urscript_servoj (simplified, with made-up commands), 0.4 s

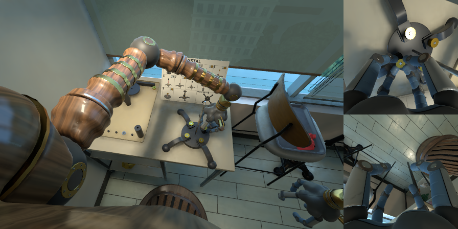R joints 107 89 -128 135 60 -65 -55, 304 -500 933, 0 0 -100, 0 100 0, 80, tips 0 -50 179, 50 0 179, 0 50 179, -50 0 179. L joints 8 83 -115 88 93 -80 51, 558 -41 929, -20 22 -96, -85 45 28, 22, tips 0 21 179, 22 -1 179, -1 -20 177, -20 0 178. Torso joints 470. Base. Camera 103 18 1702, 52 17 -84, 31 -95 0
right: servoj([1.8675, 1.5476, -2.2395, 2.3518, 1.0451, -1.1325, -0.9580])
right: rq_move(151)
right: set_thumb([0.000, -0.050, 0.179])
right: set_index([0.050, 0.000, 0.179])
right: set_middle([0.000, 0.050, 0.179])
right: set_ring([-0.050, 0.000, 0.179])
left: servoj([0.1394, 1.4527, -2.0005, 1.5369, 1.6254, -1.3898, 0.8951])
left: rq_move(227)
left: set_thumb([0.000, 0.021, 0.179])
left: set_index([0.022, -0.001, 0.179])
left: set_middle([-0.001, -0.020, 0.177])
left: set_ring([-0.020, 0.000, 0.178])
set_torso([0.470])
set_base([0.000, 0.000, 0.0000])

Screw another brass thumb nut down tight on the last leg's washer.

right: servoj([1.8674, 1.5468, -2.2405, 2.3514, 1.0437, -1.1324, -0.9576])
left: servoj([0.1446, 1.4426, -1.9913, 1.5357, 1.6209, -1.3971, 0.1723])
left: rq_move(247)
left: set_thumb([0.000, 0.013, 0.174])
left: set_index([0.008, 0.002, 0.172])
left: set_middle([0.000, -0.010, 0.173])
left: set_ring([-0.007, 0.000, 0.172])
set_base([0.000, 0.000, 0.0004])
